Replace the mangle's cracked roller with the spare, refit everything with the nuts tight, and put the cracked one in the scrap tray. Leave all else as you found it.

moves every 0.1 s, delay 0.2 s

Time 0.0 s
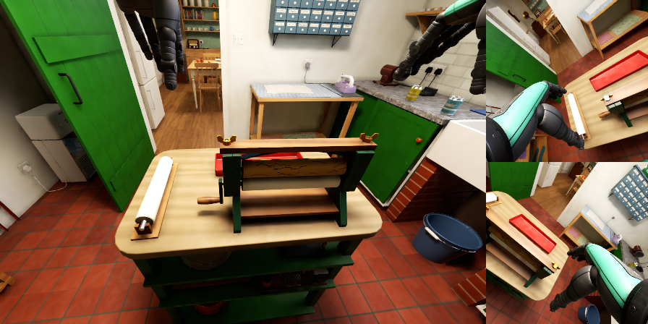C536 R579512330499600500479500598096t515488623i521606624m504606625r487607622l472604602e622515251 L472513329500600501521501402096t515512623i521394624m504394625r487393622l472396602e409496261 E488529

hold
R500497499 L500497499e500502503
R500491498e500489496 L500490498e501504508
R500482498e500478492 L501482498e503501510
R500475498501500500500e499469490 L501476498e506497510
R500470499e498464490 L500471498e508493509
R500472499e498465492 L500473499e508491507
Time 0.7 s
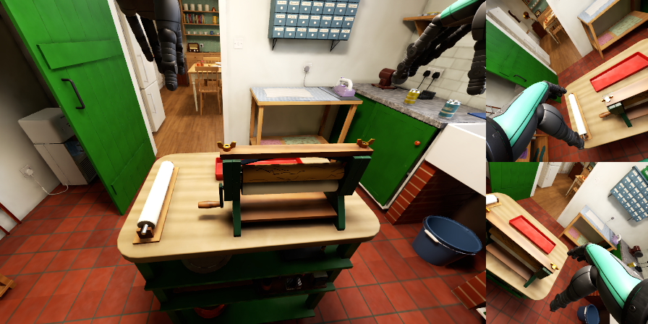C535 R579512331499600500479499598096t515488623i521606624m504606625r487607622l472604602e621515251 L472512330501600501521501402096t515512623i521394624m504394625r487393622l472396602e410501265 E488529

R500476500e499469494 L500477500e506488504
R500479501e499472495 L500479501e505488503
R500479501e499473495 L500479501e505488503
R500479501e499473496 L500480501e505489503
R499479501e499473497 L500481500e506489503
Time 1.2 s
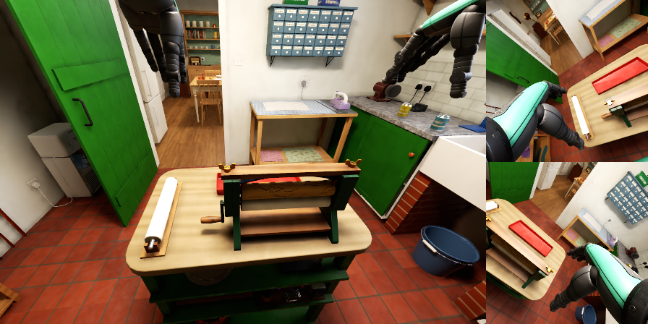C532 R578512336499600501479499598096t515488623i521606624m504606625r487607622l472604602e620512251 L471512334501600501521501402096t515512623i521394624m504394625r487393622l472396602e412509273 E488529

R499480501e499474497 L500481501e506491504
R499484501499500500500e500478498 L500484501e506494505
R500490501e502484499 L500490501e506499506
L500497501e505505506
hold
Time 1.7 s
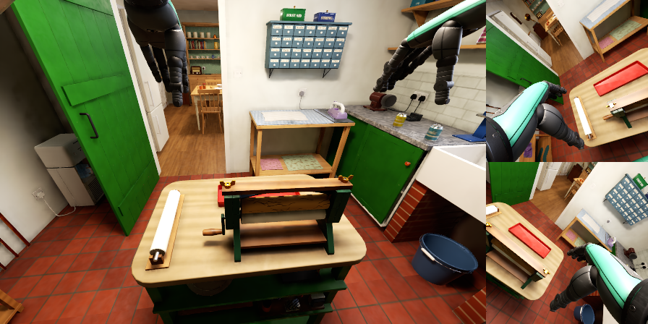C531 R577514340499600500479500598096t515488623i521606624m504606625r487607622l472604602e618510253 L470515338501600501521501402096t515512623i521394624m504394625r487393622l472396602e415516278 E488529

hold
hold
hold
hold
B502495494
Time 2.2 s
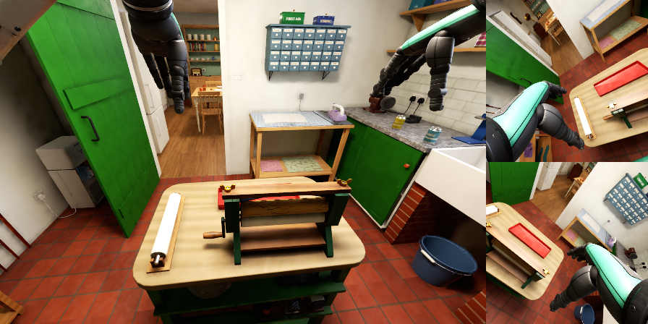C530 R577516340499600500479500598096t515488623i521606624m504606625r487607622l472604602e619510253 L470517339501600501521501402096t515512623i521394624m504394625r487393622l472396602e416519280 E488529

B506485483
B511471468
L507500504499500501500 B514459455
B517448443
B520441435
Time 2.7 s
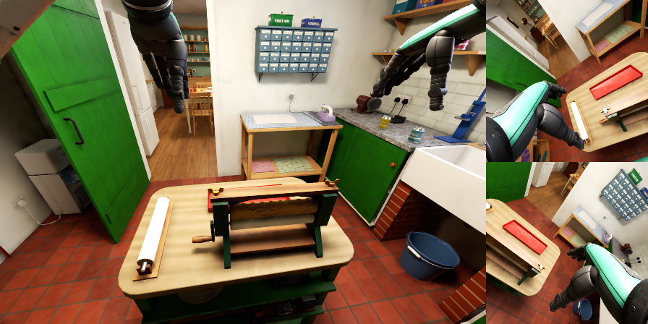C530 R577515340500600501479499598096t515488623i521606624m504606625r487607622l472604602e619510255 L470516339502600502521501402096t515512623i521394624m504394625r487393622l472396602e415519279 E488529

B521437431
B521437430
R498498497 B519440433
B518445439
B515454448
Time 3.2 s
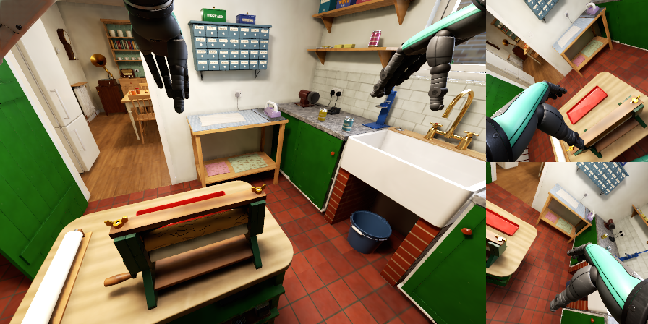C531 R577516340499600500479500598096t515488623i521606624m504606625r487607622l472604602e615510254 L470517339500600500521500402096t515512623i521394624m504394625r487393622l472396602e412519275 E488529

B513465460
B508478475
B504490489
hold
hold
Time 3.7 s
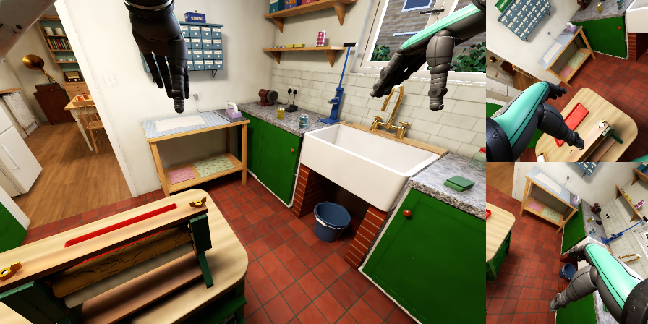C531 R577517340498600500479500598096t515488623i521606624m504606625r487607622l472604602e616510252 L470517339500600500521500402096t515512623i521394624m504394625r487393622l472396602e413519279 E488529

hold
hold
hold
hold
hold
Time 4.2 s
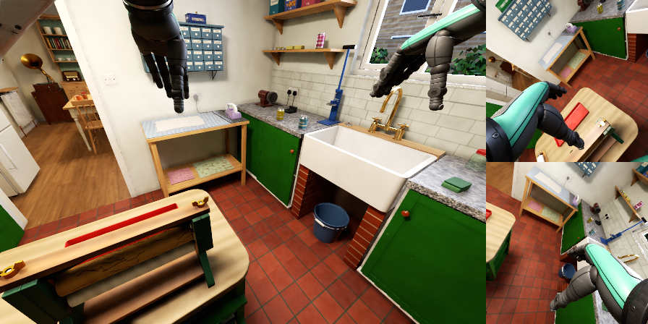C530 R577516340499600500479500598096t515488623i521606624m504606625r487607622l472604602e619510253 L470516339501600501521501402096t515512623i521394624m504394625r487393622l472396602e416519280 E488529

hold
hold
hold
E510504
E535515
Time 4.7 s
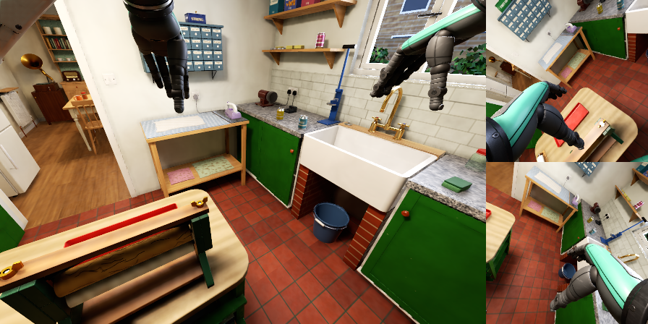C530 R577516340499600500479500598096t515488623i521606624m504606625r487607622l472604602e619510254 L470516339501600501521501402096t515512623i521394624m504394625r487393622l472396602e416519280 E488529

E569529
E603543
E624552
E629554
E614548
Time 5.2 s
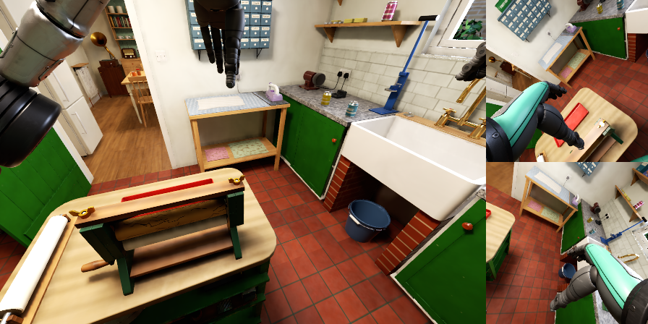C537 R605513316499600500506500600096t515488623i521606624m504606625r487607622l472604602e622508221 L502514343501600500494501400096t515512623i521394624m504394625r487393622l472396602e434516301 E503535

E583535
hold
hold
hold
hold
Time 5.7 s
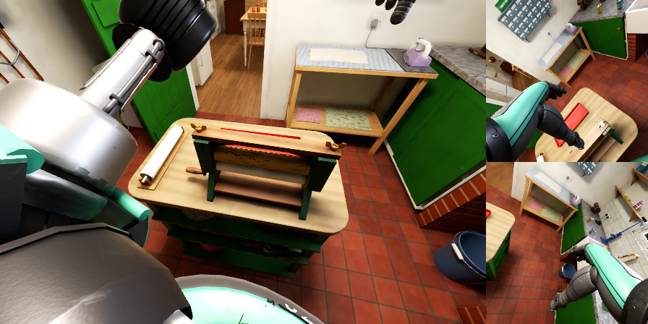C548 R634509259499600501552500586096t515488623i521606624m504606625r487607622l472604602e605503167 L555509331501600500449500414096t515512623i521394624m504394625r487393622l472396602e476512325 E531547

hold
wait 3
Li501500500r500508501l500501501
Li502500500m501500500r500538496l502520507
Li502500500m502500500r502563471l505552499
Lr502554450l507563471
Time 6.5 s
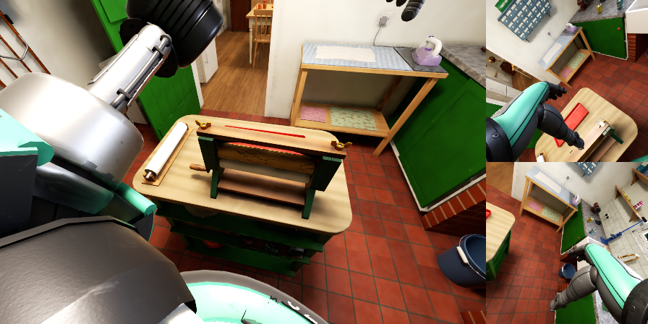C549 R635509257499600501553500585096t515488623i521606624m504606625r487607622l472604602e604503166 L557509330501600500447501415096t515512623i522394624m504394625r488398622l472397603e477512326 E532547

Lr503528451l505543452
Li501500500l502514460
Ll500500484
Lr500499497l501500498
Lr500500498l501500498
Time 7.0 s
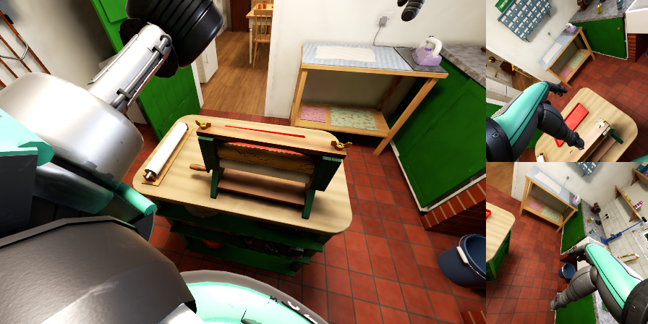C549 R635509257499600501553500585096t515488623i521606624m504606625r487607622l472604602e604503166 L557509330501600500447501415096t515512623i524395624m506394625r490460568l478462563e477512326 E532547

Ri501500500r500492501l500499501 Lr500500499
Ri502500500m501500500r500462496l502480507
Rm502500500r502437471l505448498
Ri502500500m502500500r502446450l507437471 Ll500500499
Rr502472451l505458452
Rr501495472
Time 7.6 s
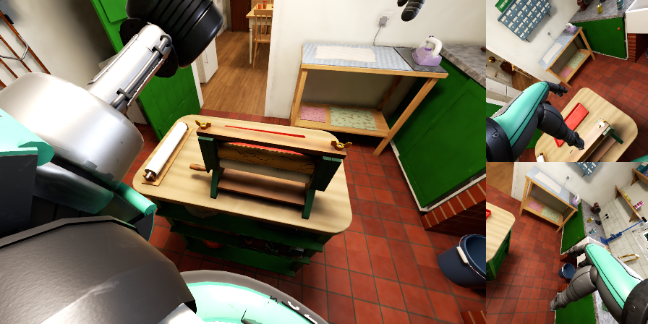C549 R635509257499600501553500585096t515488623i523605624m505606625r488554607l475567607e604503166 L557509330501600500447501415096t515512623i524395624m506394625r490460566l479461560e477512326 E532547

Rl501500484
Rr500501497l501500498
Rr500500498l500500498 L495501501t500495501i500509501m500506500
L488504503500499500500t500489501i500514501m500511500e483499505
L475508507500497500500t500489501i500514501m500512500e468495508
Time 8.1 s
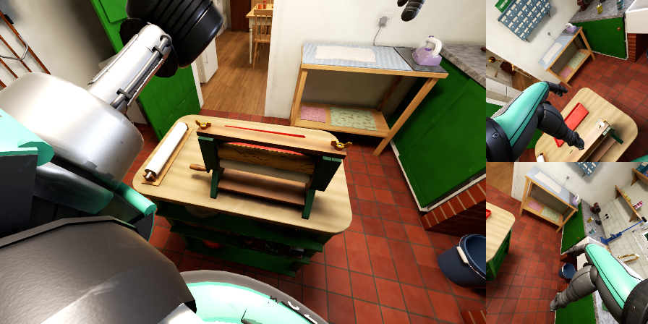C549 R635509257499600501553500585096t515488623i524605624m506606625r490540567l479539563e604503166 L557509330501600500447501415096t515512623i524395624m506394625r490460566l479461560e477512326 E532547

Rl500500499 L461512511500496500500t500487500i500511500m500512500e451492509
L451516514500495500500t500488500i500511500m500512500e440493507
Rl501500499 L445517515499495500500t500487500i500511500m500512500e434493502
L444518515499495500500t500488500i500504500m500512500e436502499
L445518515499495500500t500496500i500505500m500505500e442509496
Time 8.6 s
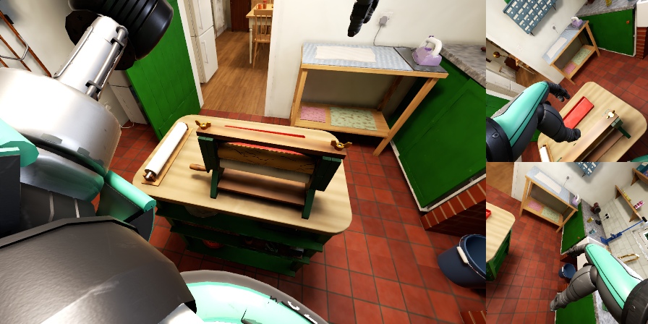C549 R635509257499600501553500585096t515488623i524605624m506606625r490540566l478539560e604503166 L540515335501600501452501412064t515494624i524416626m506413625r490460566l479461560e459510329 E532547

L446520515499494501500t500497500m500504500
L446519515500494501500t500498500i500503500
L445518515500495501500t501484498i499507499m500509498r500499498l500499498
L445518515499495500500t500499500i500501500m500501500r500499500l500499500
L445519514499495500500t500501500i500499500
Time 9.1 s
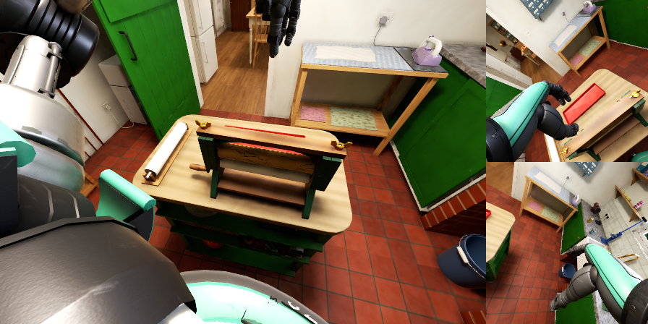C549 R635509257499600501553500585096t515488623i524605624m506606625r490540566l479539560e604503166 L512525343501600501461501408048t515485624i524423626m506422625r490460566l479461560e429515327 E532547

L445520514500495500500r500500501l500500501
L447523514500495501500
L450528514500495501500
L456536512500495501500
L463544510500496500500
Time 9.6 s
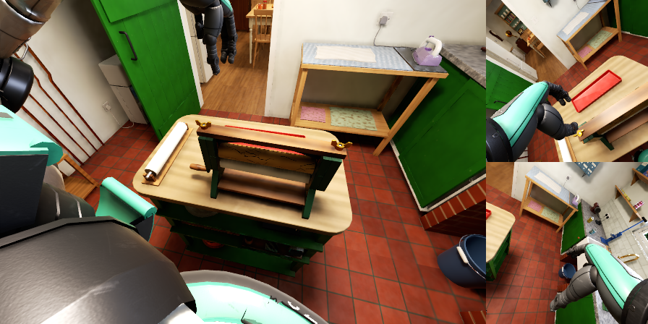C549 R635508257499600501553500585096t515488623i524605624m506606625r490540566l479539560e605503166 L485536350501600500469500405045t515483624i524423625m506423625r490459566l479461560e404525314 E532547

L473550507500497500500
L482552504
L491546502
L496535501500499500500
L499522500
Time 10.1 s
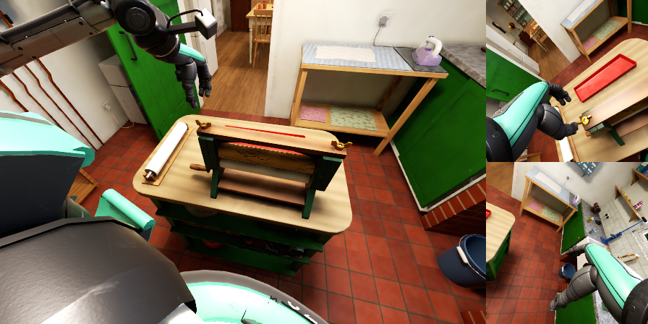C549 R635508257499600501553500585096t515488623i524605624m506606625r490540566l479539560e605503166 L471559354500600500474500403045t515483624i524423625m506423625r490459566l479461560e389529296 E532547

L500510500
hold
hold
L500499500
hold
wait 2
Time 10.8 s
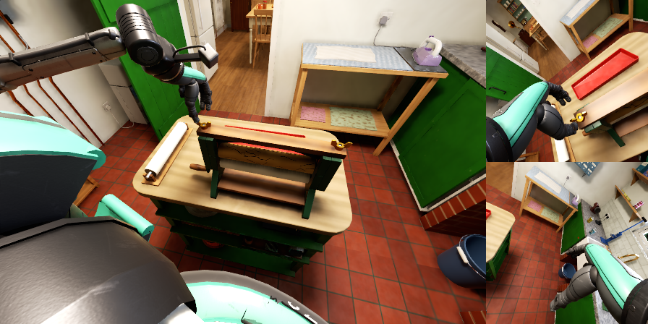C549 R635508257499600501553500585096t515488623i524605624m506606625r490540566l479539560e604503166 L470567354500600500475500403045t515483624i524423625m506423625r490459566l479461560e387529293 E532547

L500499500
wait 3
R501500500
R503503499500501501500
R507508497501502502500
R511514495502504504500
R515521494502506506500
R518529495502507508500e509527499
